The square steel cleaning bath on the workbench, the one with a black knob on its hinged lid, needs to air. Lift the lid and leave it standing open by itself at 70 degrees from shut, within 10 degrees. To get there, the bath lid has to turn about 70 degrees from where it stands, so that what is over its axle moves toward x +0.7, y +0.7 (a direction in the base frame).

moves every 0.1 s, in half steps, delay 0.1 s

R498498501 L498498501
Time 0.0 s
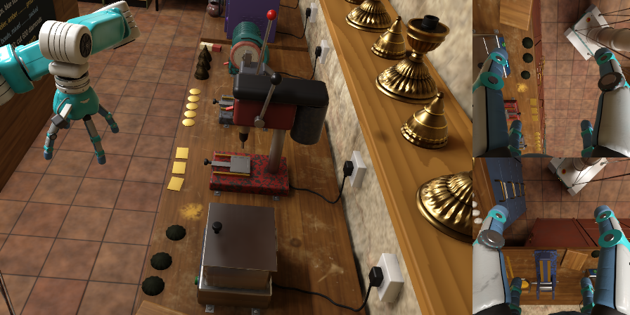C539 R389654352500600500572500569126t500427623i572500623m500572623r428500623e326616318 L435641425499600500427500432126t500573623i573500623m500427623r427500623e439607495

Li502500499r498500499
Li508500496r492500496
Li514500492r486500492
Li519500488r481500488
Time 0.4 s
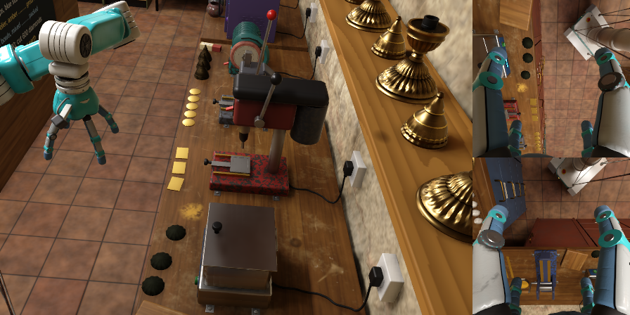C539 R389654352500600500572500569126t500427623i572500623m500572623r428500623e326616318 L435641425499600500427500432126t500573623i577500621m500427623r423500621e439607495

Li514500491r486500491
Li510500493r490500493
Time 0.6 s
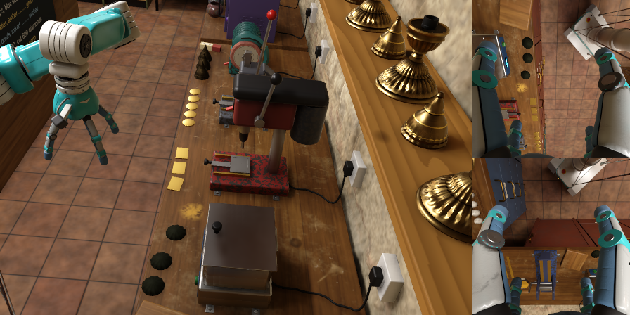C539 R389654352500600500572500569126t500427623i572500623m500572623r428500623e326616318 L435641425499600500427500432126t500573623i589500614m500427623r411500614e439607495

Li505500496r495500496
hold
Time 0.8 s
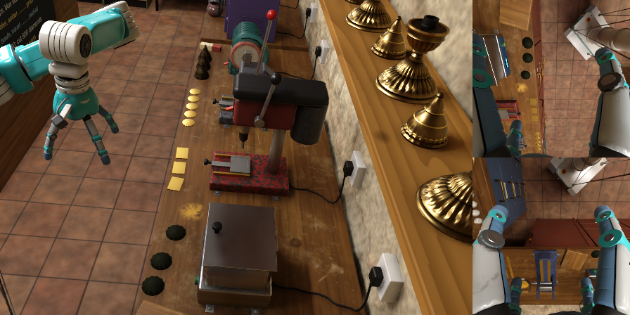C539 R389654352500600500572500569126t500427623i572500623m500572623r428500623e326616318 L435642425499600500427500432126t500573623i594500610m500427623r406500610e439607495

Lt500499500m500501500
L506506506498498497500t500491500i501500499m500509500r499500499
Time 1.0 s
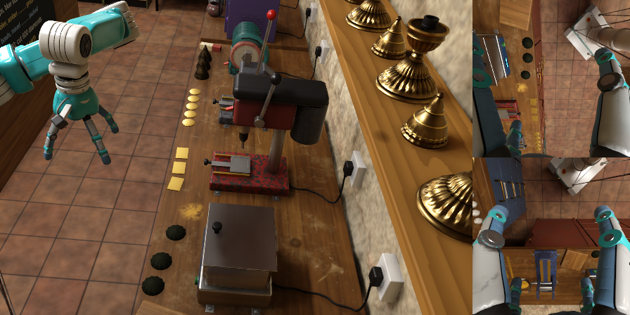C539 R389654352500600500572500569126t500427623i572500623m500572623r428500623e326616318 L435641425499600500427500432126t500573623i595500609m500427623r405500609e439607495

L517518509495492491500t500488500m500512500
L529534516495488487500t500489500m500511500
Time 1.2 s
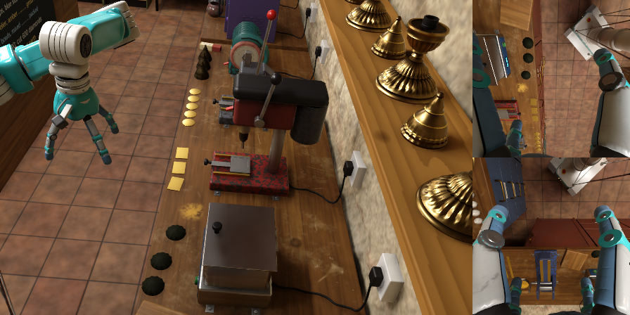C539 R389654352500600500572500569126t500427623i572500623m500572623r428500623e326616318 L436643425501600499428500431120t500567624i596500609m500433624r404500609e438608497

L540548519492484482500t500492500m500511500
L548556521489480476500t500494500m500511500
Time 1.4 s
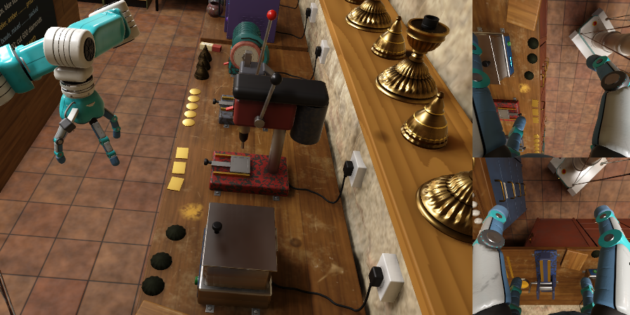C539 R389654352500600500572500569126t500427623i572500623m500572623r428500623e326616318 L440648427507600497432503427106t500560624i596500608m500440623r404500608e436609501

L552562524488476475500t500495500m500511500
L555564524488476475500t500495500m500511500
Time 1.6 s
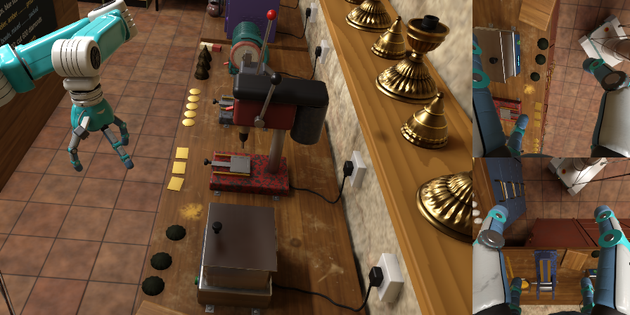C539 R389654352500600500572500569126t500427623i572500623m500572623r428500623e326616318 L446654429517598494439506421095t500556624i596500608m500447624r404500608e434610506

L557564523487476473500t500494500m500511500
L557566521489476472500t500492500m500511500
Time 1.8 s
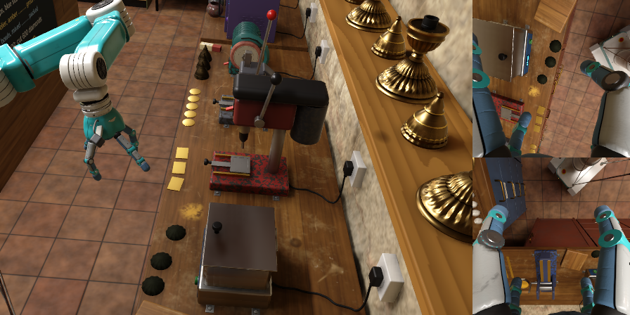C539 R389654352500600500572500569126t500427623i572500623m500572623r428500623e326616318 L451660431524597492445507417089t500554624i596500608m500452624r404500608e433611508

L559566520490478474500t500492500m500511500
L561564519487478473500t500492500m500505500
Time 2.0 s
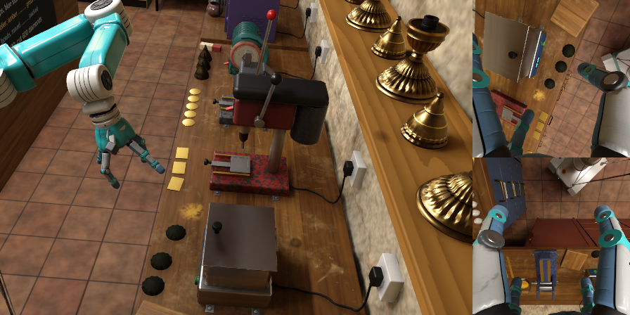C539 R389654352500600500572500569126t500427623i572500623m500572623r428500623e326616318 L459669434537592491456509411075t500548624i596500608m500460624r404500608e431612511

L560564517487476473500t500493500m500505500
L562564516489476472500t500492500m500502500
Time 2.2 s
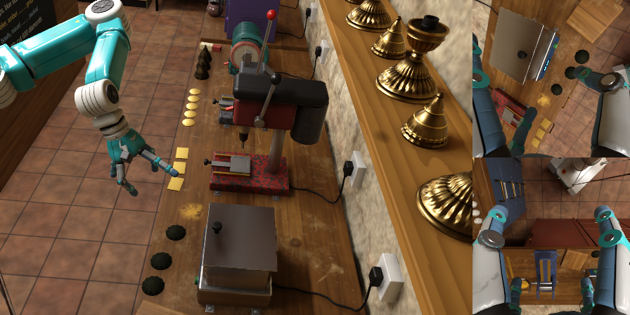C539 R389654352500600500572500569126t500427623i572500623m500572623r428500623e326616318 L466677436547588490464508407066t500543624i596500608m500463624r404500608e431614511

L563564515489478472500t500492498i498500502m500515496r502500502
L567566513487478473500t500496500i501500500m500501500r499500500
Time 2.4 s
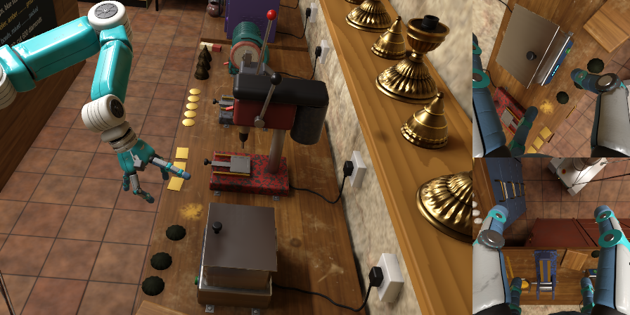C539 R389654352500600500572500569126t500427623i572500623m500572623r428500623e326616318 L473684437557582491474507404059t500538624i596500608m500465624r404500608e434617510

L570566511487476473500t500494499i500500501m500507498r500500501
L569564509490478474500t500499500i500500499m500495501r500500499
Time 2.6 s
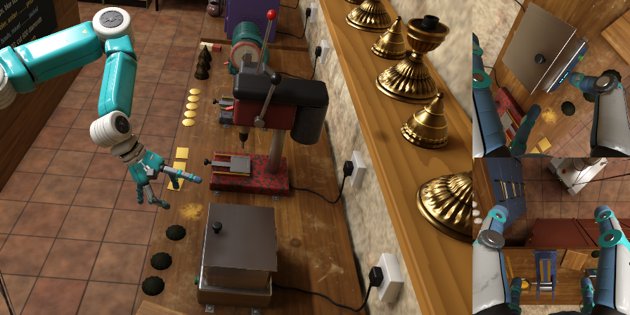C539 R389654352500600500572500569126t500427623i572500623m500572623r428500623e326616318 L479690438563577492480506402050t500535623i596500609m500472622r404500609e435619509

L566558507492482477500e527544467
L555546504493486483500i501500499r499500499
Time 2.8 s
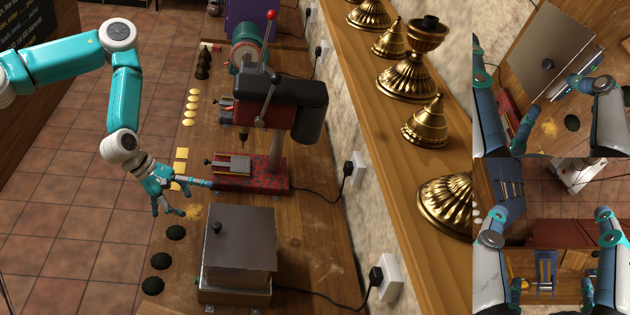C539 R389654352500600500572500569126t500427623i572500623m500572623r428500623e326616318 L487698439571571495490503401048t500533623i595500609m500471622r405500609e438625506

L539530501495492491500i501500500r499500500
L522518502497496495500
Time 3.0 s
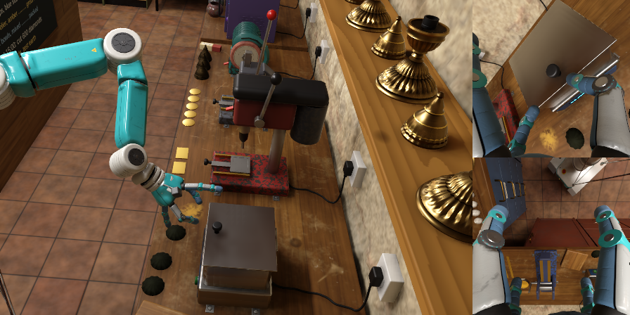C539 R389654352500600500572500569126t500427623i572500623m500572623r428500623e326617318 L494703440575566497495501400053t500534623i596500608m500468623r404500608e441629502

hold
hold
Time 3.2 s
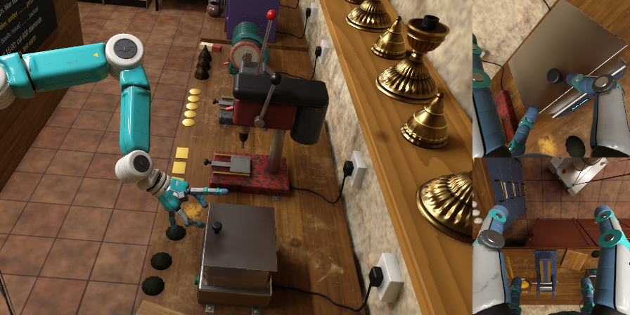C539 R389654352500600500572500569126t500427623i572500623m500572623r428500623e326617318 L497706440577564497497500400054t500534623i597500608m500467623r403500608e442631501

L498496501
hold
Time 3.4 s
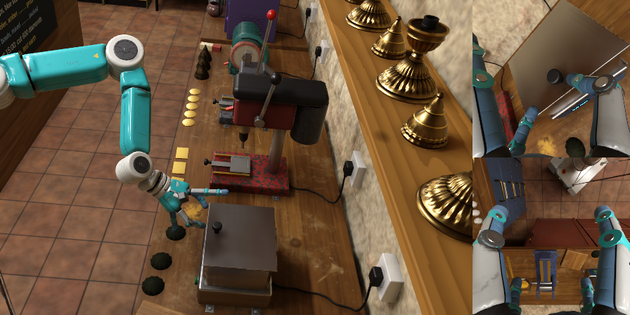C539 R389654352500600500572500569126t500427623i572500623m500572623r428500623e326617318 L497706440577564497497500400054t500534623i596500609m500467623r404500609e442631501

hold
hold
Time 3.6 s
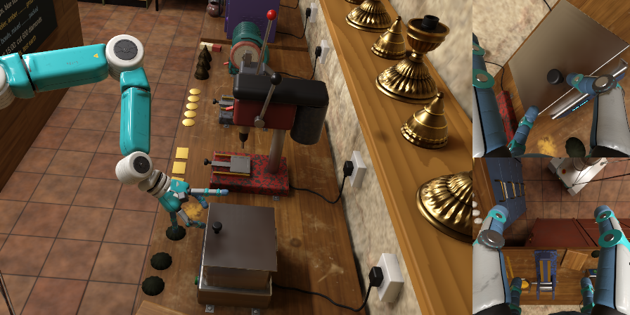C539 R389654352500600500572500569126t500427623i572500623m500572623r428500623e326617318 L497706440577564497497500400054t500534623i596500609m500467623r404500609e442631501

L498494501
hold
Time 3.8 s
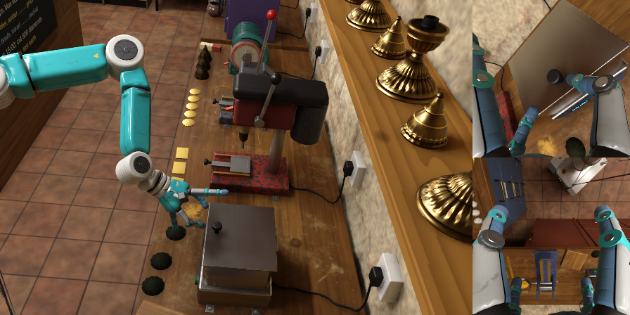C539 R389654352500600500572500569126t500427623i572500623m500572623r428500623e326617318 L497706440577564497497500400054t500534623i596500609m500467623r404500609e442631501

hold
L501500502m500501500
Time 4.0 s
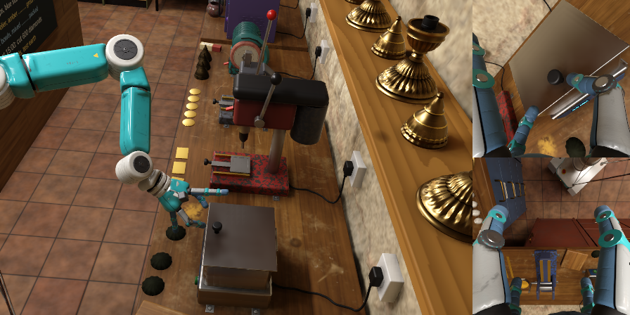C539 R389654352500600500572500569126t500427623i572500623m500572623r428500623e326617318 L497706440577564497497500400054t500534623i596500609m500467623r404500609e442631501

L511512496t500496500m500505500
L523524492
